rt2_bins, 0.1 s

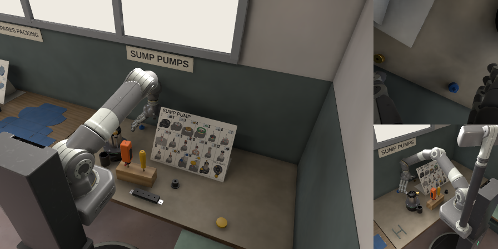R 732 61 56, -3 3 -100, -50 86 4, 152, tips 0 -120 155, 30 119 160, 0 118 160, -30 118 162. Base. Camera -397 -571 1029, 76 28 -59, 37 -93 4

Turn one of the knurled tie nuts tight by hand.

0 129 123 122 128 128 128 0 128 128 128 128 128 128 128 128 128 128 128 128 128 128 128
